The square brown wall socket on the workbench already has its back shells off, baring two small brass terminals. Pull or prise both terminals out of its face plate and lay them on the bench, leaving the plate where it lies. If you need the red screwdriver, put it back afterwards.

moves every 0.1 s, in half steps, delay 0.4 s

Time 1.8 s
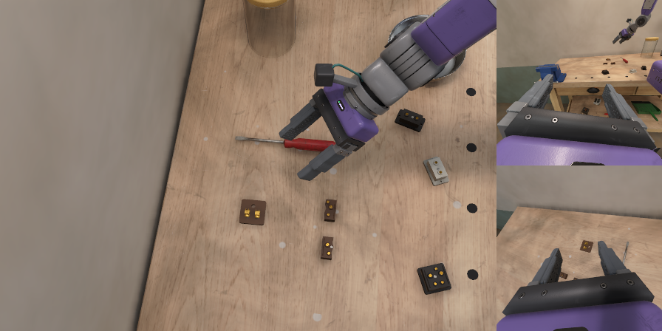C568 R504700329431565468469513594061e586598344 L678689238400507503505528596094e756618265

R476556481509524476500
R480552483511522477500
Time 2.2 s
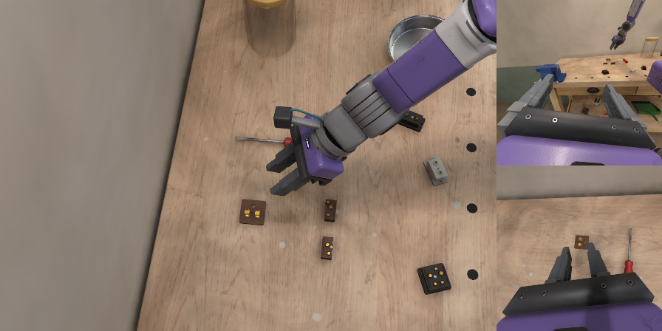C568 R497714324441579486488509599033e577607337 L678689238400507503505528596094e756618265

R495526496505514489497
R499514496502508493500
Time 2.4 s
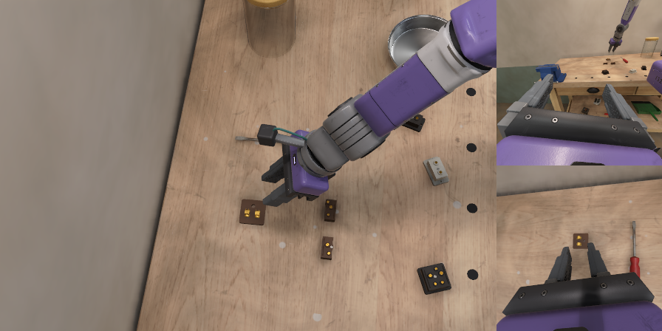C568 R494720322448585494498506600033e574612333 L678689238400507503505528596094e756618265

hold
hold
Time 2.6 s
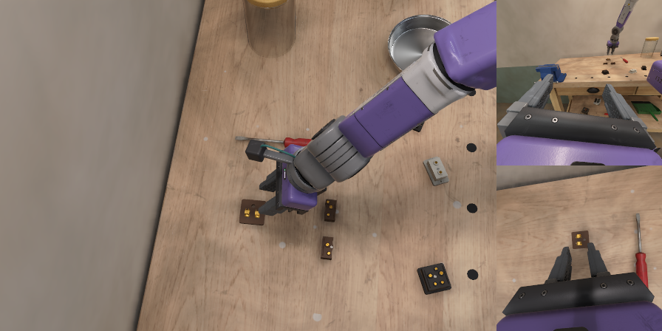C568 R493726320454589501506502600033e570617331 L678689238400507503505528596094e756618265

R500500500
hold
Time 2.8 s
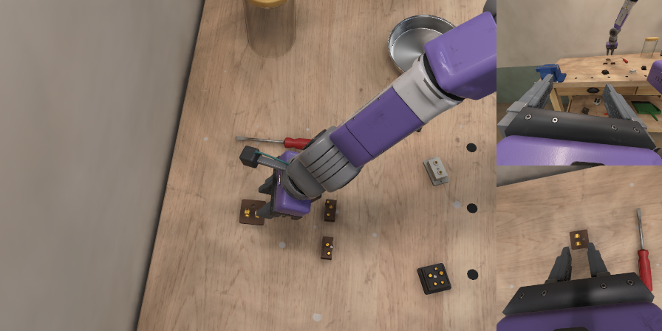C568 R492728320457590504510500599033e568621330 L678689238400507503505528596094e756618265

hold
hold
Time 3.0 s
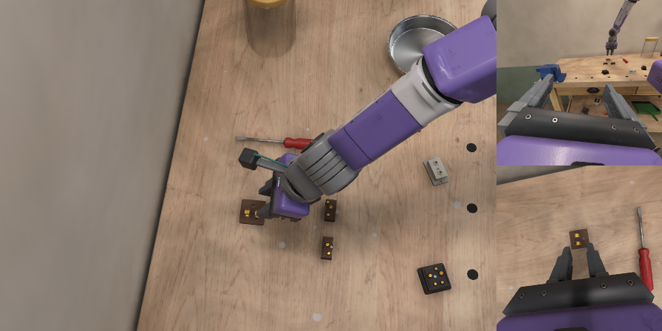C568 R492728320458590505511500599030e568622330 L678689238400507503505528596094e756618265

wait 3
R488506501498500501497
R476516501500500503494
R466528500
R460532500501500502500
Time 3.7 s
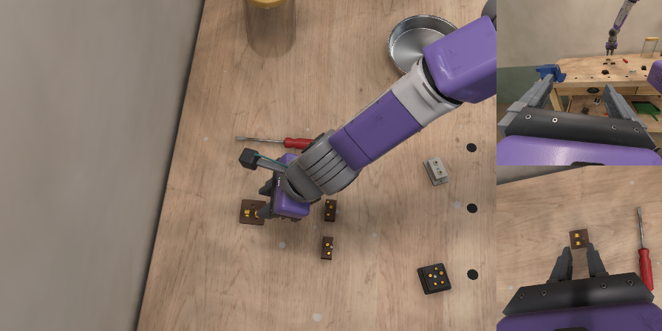C568 R492728320458590505511500599030e568622330 L678689238400507503505528596094e756618265

R464534502501502502500
R473530500
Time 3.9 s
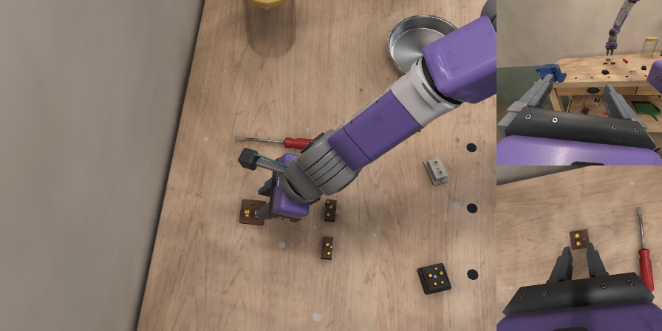C568 R491729320457590504511500599030e568622330 L678689238400507503505528596094e756618265

R483524500500500503500
R491516502
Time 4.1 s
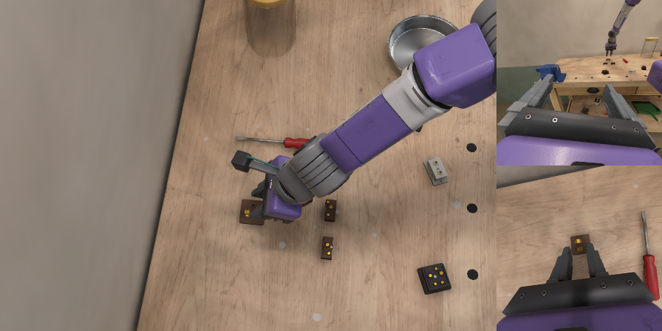C568 R488732320457590505511500599024e566627330 L678689238400507503505528596094e756618265

R497510500
R500506500e498506507
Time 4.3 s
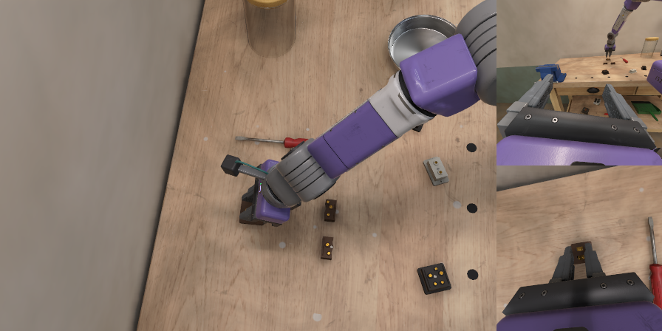C568 R484735320456590505512500599024e563633330 L678689238400507503505528596094e756618265

hold
hold
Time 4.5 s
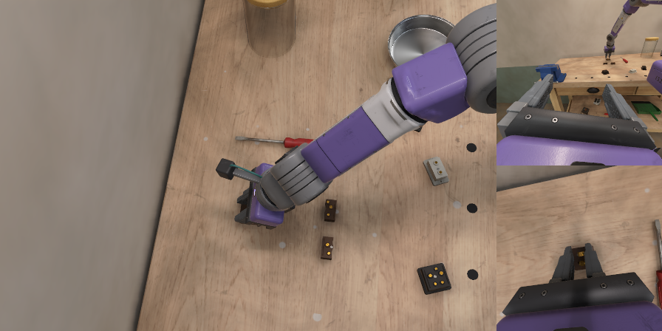C568 R482738320456590505512500599024e562636330 L678689238400507503505528596094e756618265

hold
R500500500500500500477
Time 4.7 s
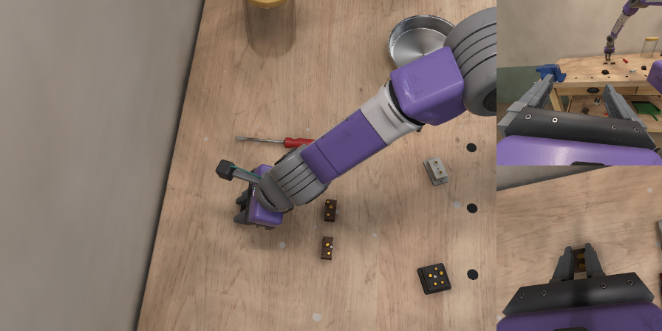C568 R481739320455589505512500599024e562637330 L678689238400507503505528596094e756618265

hold
hold
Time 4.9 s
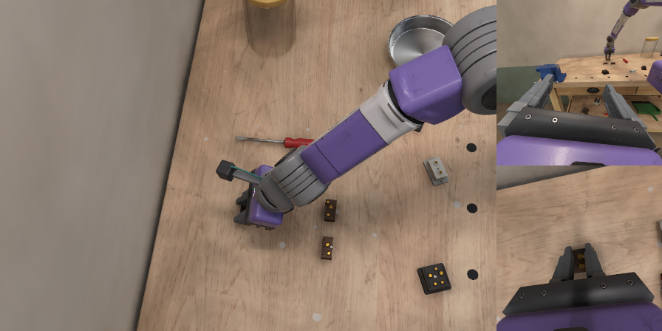C568 R481740320455589505512500599024e562638331 L678689238400507503505528596094e756618265

hold
hold
hold
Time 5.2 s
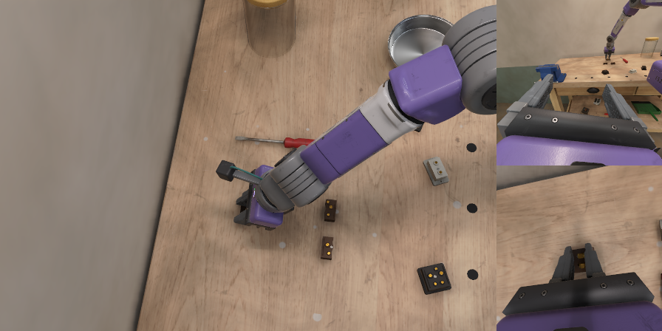C568 R481740320455589505512500599024e562638331 L678689238400507503505528596094e756618265

R500498500
R500492500
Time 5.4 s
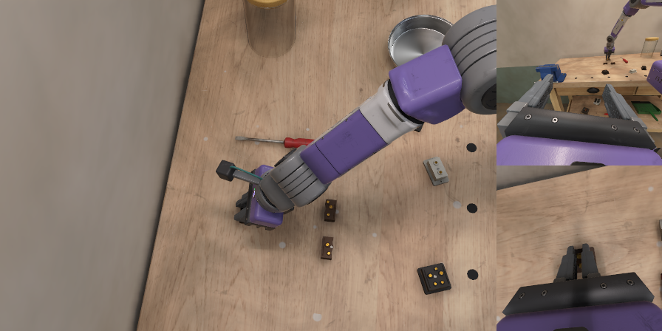C568 R481740320455589505512500599014e562638331 L678689238400507503505528596094e756618265

R500484500
R500478500
R500478500
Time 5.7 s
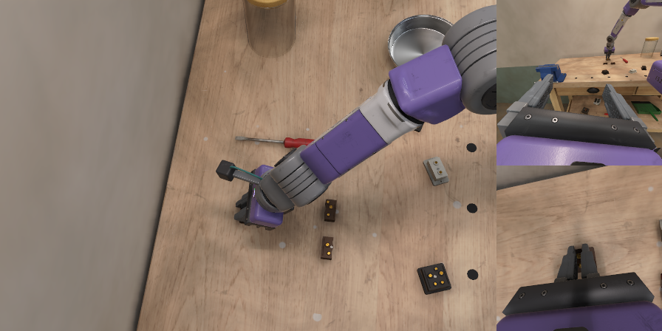C568 R481740320455589505512500599013e562638331 L678689238400507503505528596094e756618265

hold
hold
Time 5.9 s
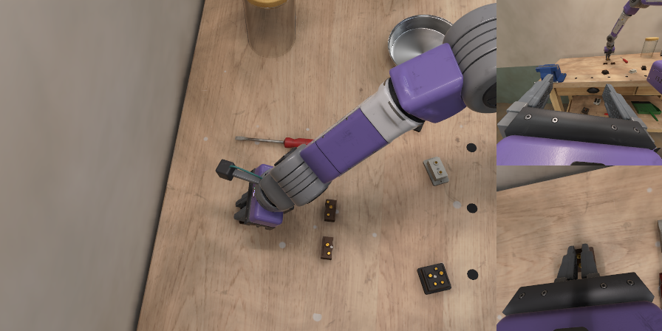C568 R481738320455589505512500599013e562637331 L678689238400507503505528596094e756618265

hold
hold
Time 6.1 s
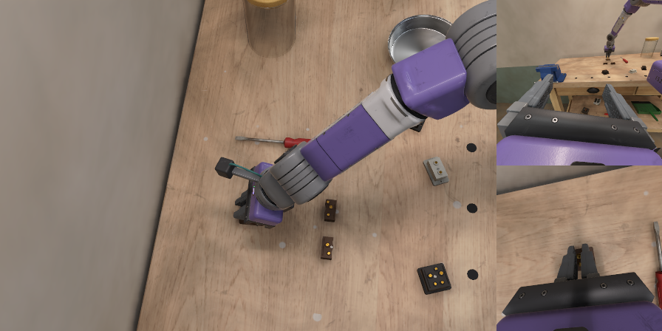C568 R481736320455589505512500599013e562635332 L678689238400507503505528596094e756618265

R501496514
R504494532
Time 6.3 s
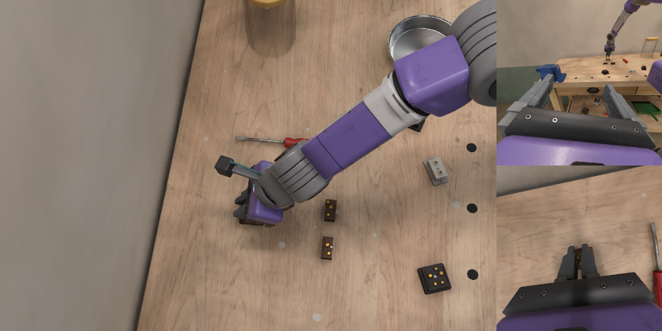C568 R481735320455589505512500599013e563634332 L678689238400507503505528596094e756618265

R505498551
R508504561
R507514560499500498500
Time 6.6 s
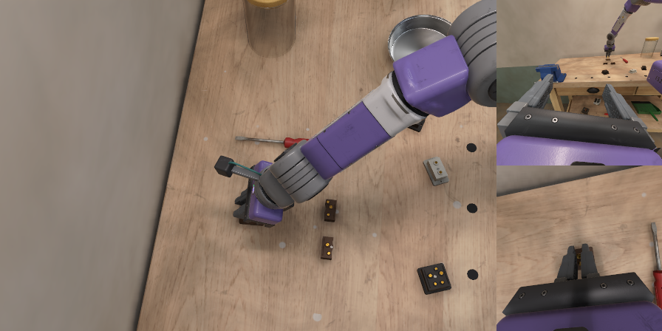C568 R481735320455589505512500599013e563634332 L678689238400507503505528596094e756618265

R505522548
R504526532
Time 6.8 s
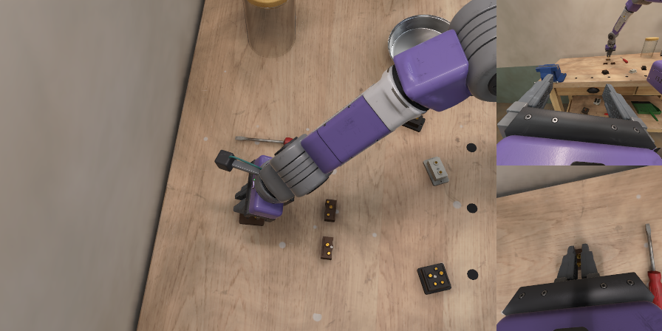C568 R482735323455589505512500599013e563633334 L678689238400507503505528596094e756618265

R503522515
R501514504
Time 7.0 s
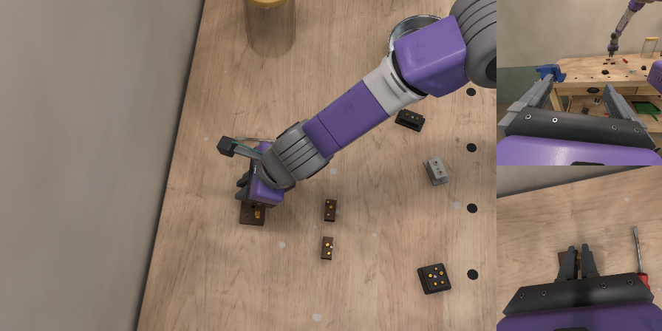C568 R482735330455589505512500599013e563632338 L678689238400507503505528596094e756618265

R500508503502500499511
R500504500
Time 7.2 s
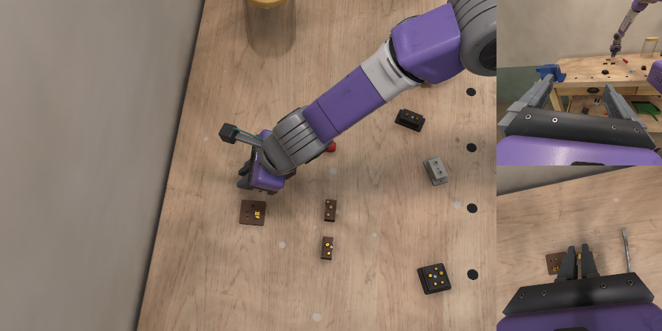C568 R483737335456590505512500599013e563633342 L678689239400507503505528596094e756618265

R500502500500500500500
hold
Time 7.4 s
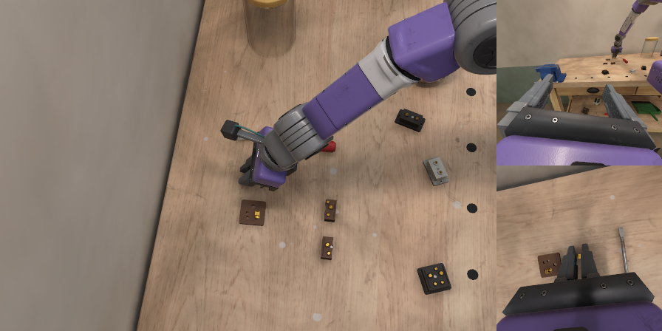C568 R483740337456590505512501599013e562635343 L678689238400507503505528596094e756618265

hold
hold
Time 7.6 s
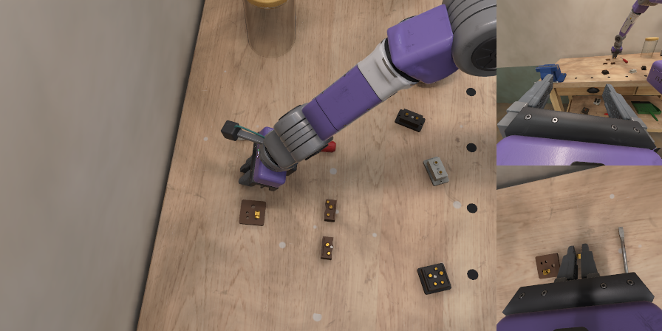C568 R483741338456590505512500599013e562636343 L678689238400507503505528596094e756618265

hold
hold
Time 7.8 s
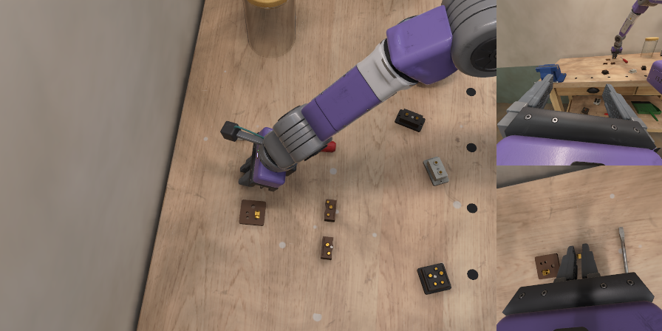C568 R483741338456590505512500599021e562636343 L678689238400507503505528596094e756618265

R502484496
R503468490500500500503
R508456474
R515456459
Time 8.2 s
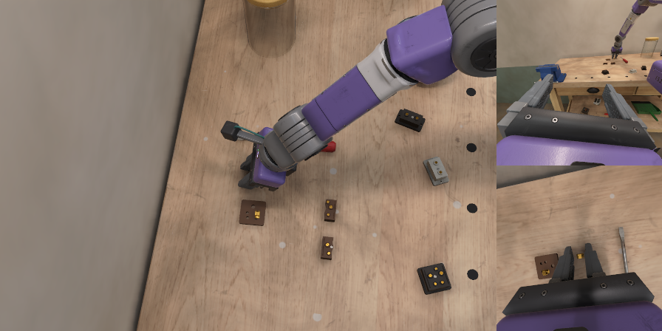C568 R483741338456590505512500599024e562636343 L678689238400507503505528596094e756618265

R519464444
R521476437500500497504
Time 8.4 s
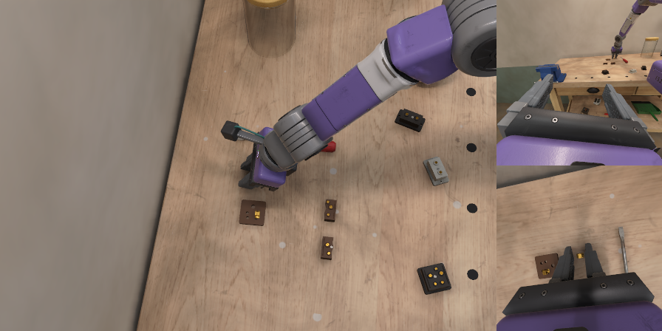C568 R483740337456590505512500599024e562635343 L678689238400507503505528596094e756618265

R520490443
R515500457
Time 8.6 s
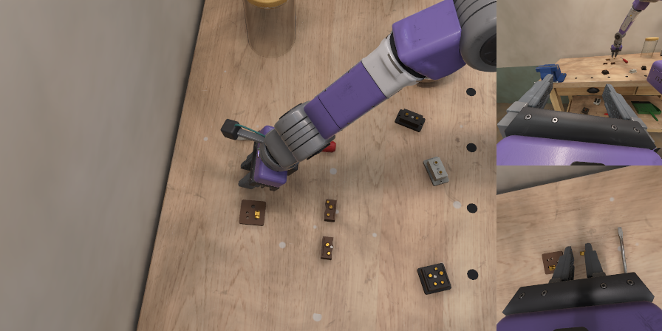C568 R484735335456590505512500599024e563631341 L678689239400507503505528596094e756618265

R510504473
R503504488
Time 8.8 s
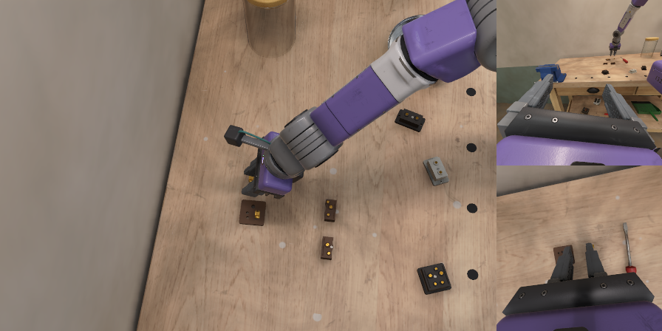C568 R486731329456590505512500599027e565627338 L678689238400507503505528596094e756618265

R500504497
hold
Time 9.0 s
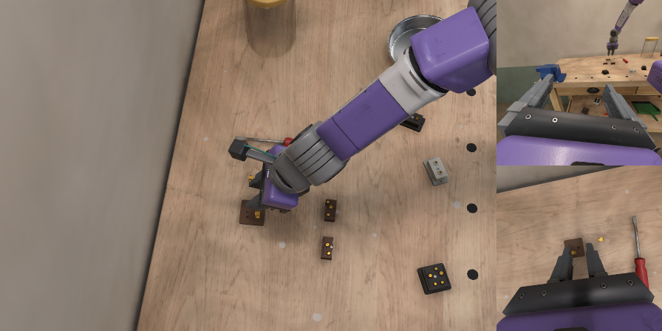C568 R488730323457590505512500599028e566625334 L678689238400507503505528596094e756618265

hold
hold
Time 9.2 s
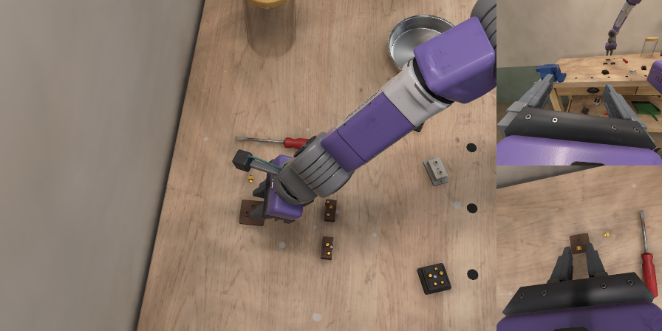C568 R490730319457590505511500599028e566625331 L678689238400507503505528596094e756618265

R494512499500500500497
R487524499500500500496
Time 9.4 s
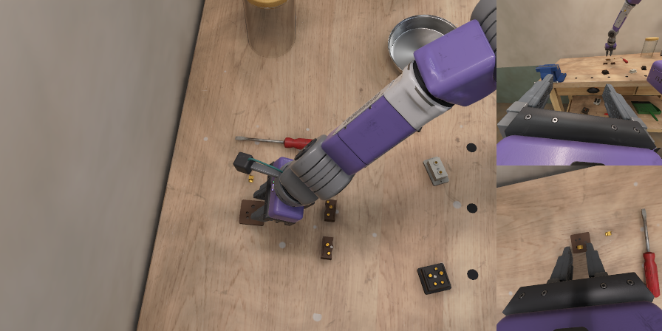C568 R490730319457590505512500599028e566625331 L678689238400507503505528596094e756618265

R483534500
R484534502500500503500
R488528501
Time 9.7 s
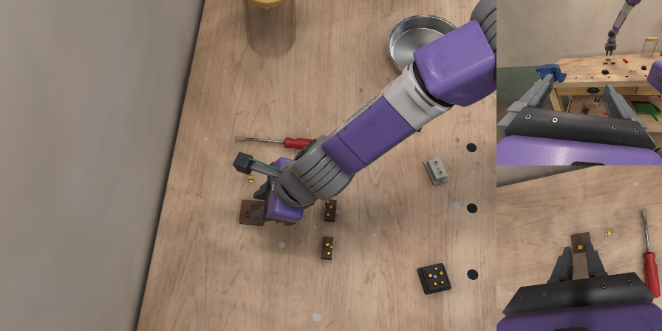C568 R490730319457590505512500599028e566625331 L678689238400507503505528596094e756618265

R493518500
R497510502
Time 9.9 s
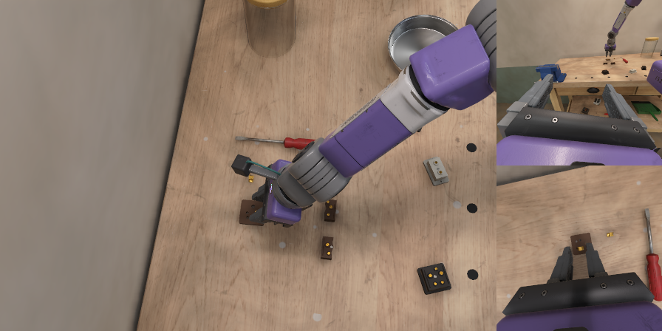C568 R489733319457590505512500599028e565628331 L678689238400507503505528596094e756618265

R498506501500498500500
R500502500
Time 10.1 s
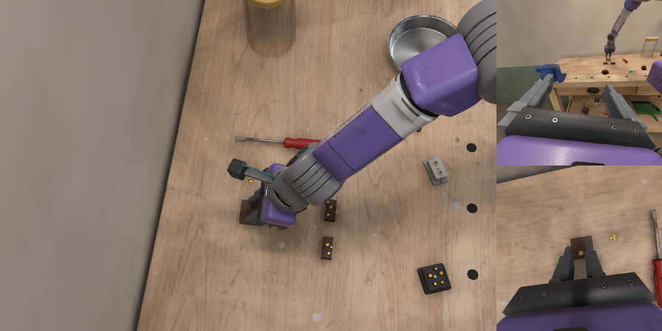C568 R487737319457590505512500599024e564632330 L678689238400507503505528596094e756618265

hold
R500500500500500500476
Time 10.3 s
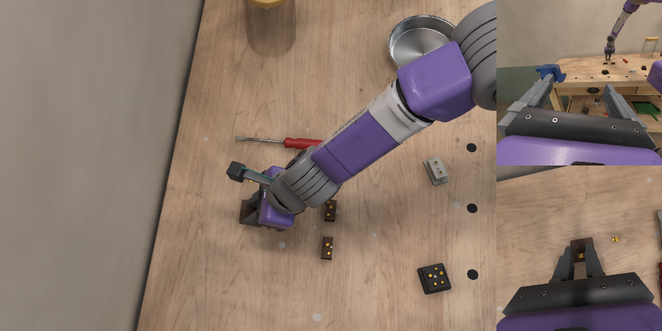C568 R486739319456590505512500599024e563634330 L678689238400507503505528596094e756618265

R500500500
hold
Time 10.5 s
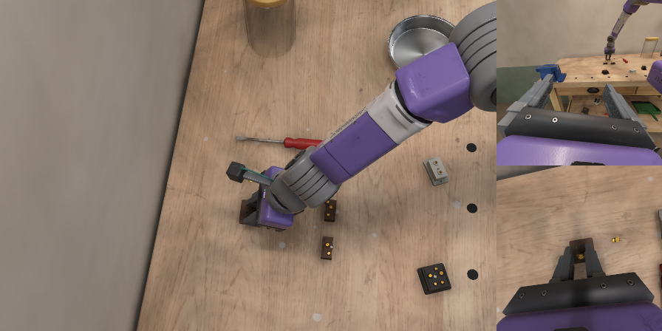C568 R486740319456590505511500599024e563634330 L678689238400507503505528596094e756618265

hold
hold
hold
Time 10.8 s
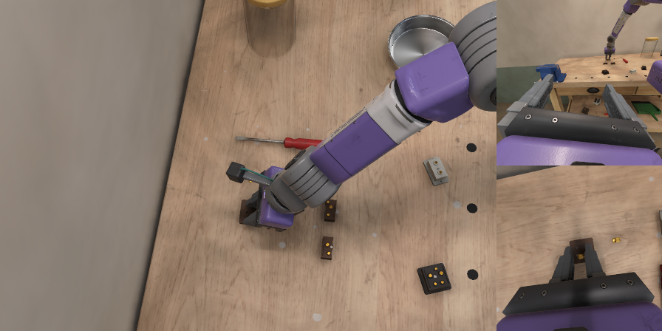C568 R486740319456590505511500599024e563634330 L678689238400507503505528596094e756618265

hold
R500494500
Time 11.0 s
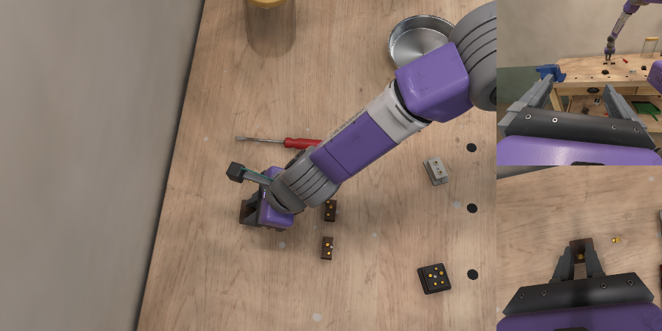C568 R486740319456590505511500599019e563634330 L678689238400507503505528596094e756618265

R500488500
R502482499
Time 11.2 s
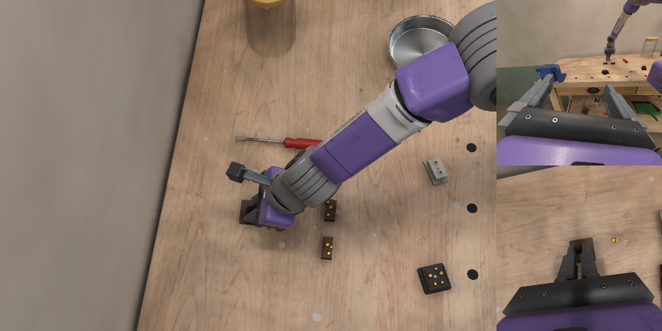C568 R486740319456590505511500599013e563634330 L678689238400507503505528596094e756618265

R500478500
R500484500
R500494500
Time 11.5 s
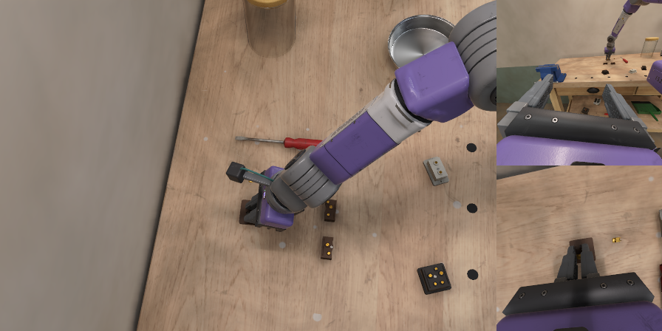C568 R486739319456590505511500599013e563634330 L678689238400507503505528596094e756618265

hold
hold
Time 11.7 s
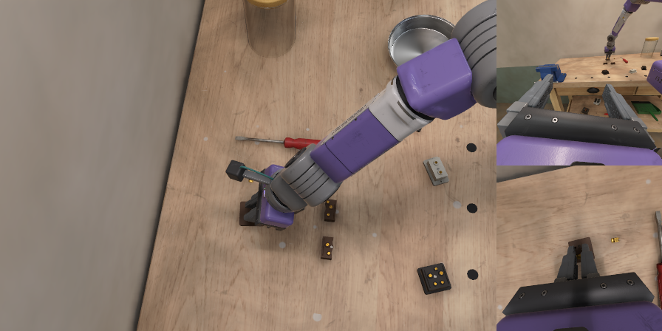C568 R486737319456590505511500599013e563633331 L678689238400507503505528596094e756618265

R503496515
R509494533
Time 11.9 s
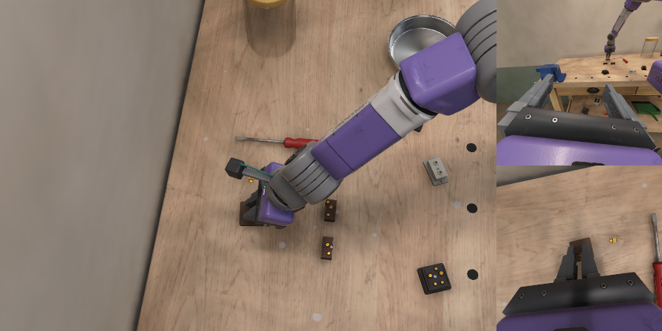C568 R486735319456590505511500599014e564631331 L678689238400507503505528596094e756618265

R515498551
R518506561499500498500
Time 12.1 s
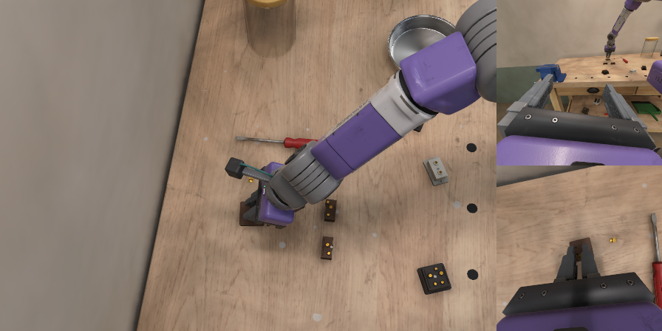C568 R486735319456590505511500599014e564631331 L678689238400507503505528596094e756618265

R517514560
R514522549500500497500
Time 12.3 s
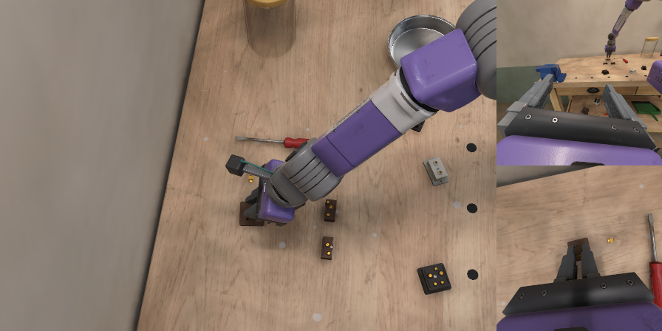C568 R486735321456590505511500599014e564630332 L678689238400507503505528596094e756618265

R510524530
R503522515
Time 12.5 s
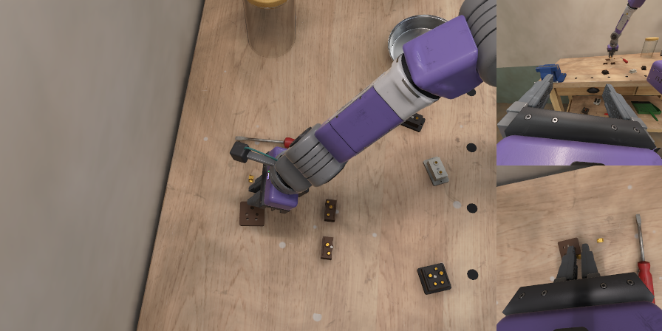C568 R488735327456590505511500599013e564629335 L678689238400507503505528596094e756618265

R502516506
R500510503500500500511
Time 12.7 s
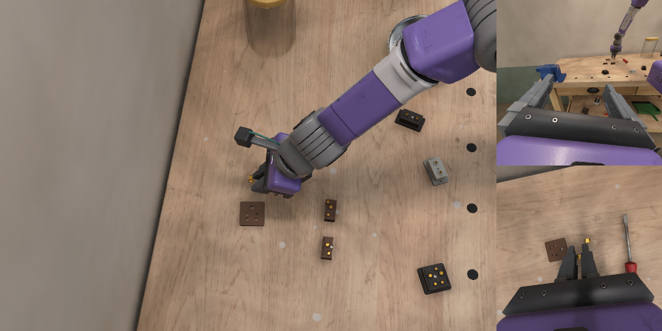C568 R490737333457590504511500599013e565628339 L678689239400507503505528596094e756618265

hold
hold
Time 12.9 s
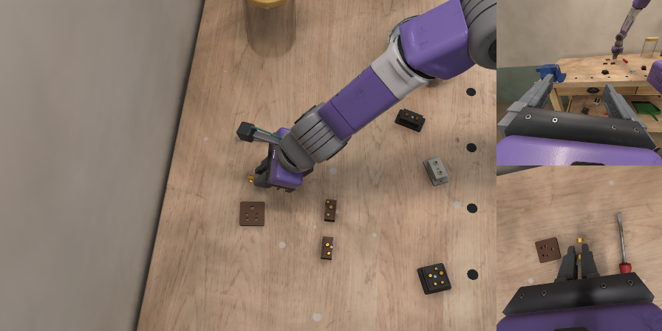C568 R490739336457590505511500599013e564629341 L678689239400507503505528596094e756618265

hold
hold
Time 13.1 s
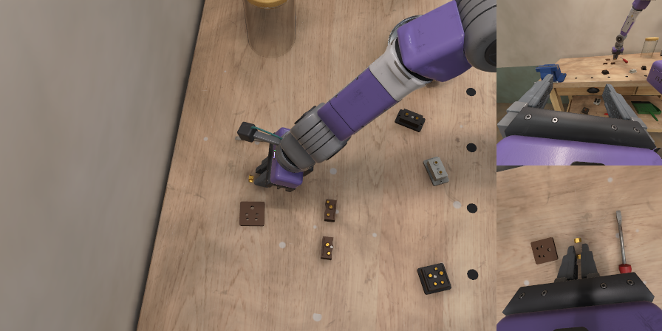C568 R490741337457590505511500599013e564630341 L678689238400507503505528596094e756618265

hold
R502486499
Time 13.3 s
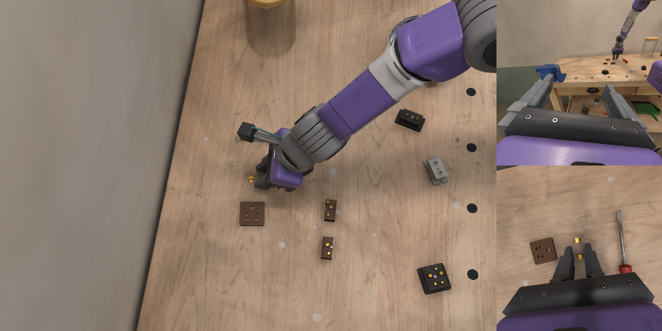C568 R490741337457590505511500599024e563631341 L678689238400507503505528596094e756618265

R503468500500500500516
R507450500
R513436501499500498538
